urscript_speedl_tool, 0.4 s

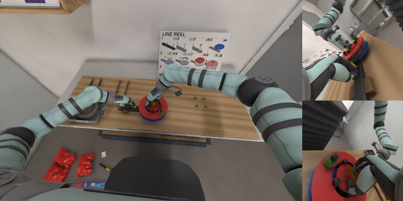R 4 512 321, 0 100 0, -91 0 -41, 12, tips 10 22 91, 17 56 92, 6 38 53. L -126 548 331, 29 95 6, -94 30 -17, 0, tips 12 -43 102, 19 -46 105, 4 -40 103. Base. Camera 587, -1 83 56, 100 1 0

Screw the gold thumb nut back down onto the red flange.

speedl(in_tool([-0.002, 0.003, -0.001, -0.01, -0.01, -0.41]), a=5) # right
rq_move(186) # right
set_thumb([-0.002, -0.022, 0.001]) # right
set_index([-0.001, 0.025, 0.001]) # right
set_middle([0.000, -0.003, 0.008]) # right
speedl(in_tool([0.000, 0.000, 0.000, 0.00, 0.00, 0.00]), a=5) # left
rq_move(255) # left
set_thumb([0.000, 0.000, 0.000]) # left
set_index([0.000, 0.000, 0.000]) # left
set_middle([0.000, 0.000, 0.000]) # left
set_base([0.000, 0.000, 0.000])
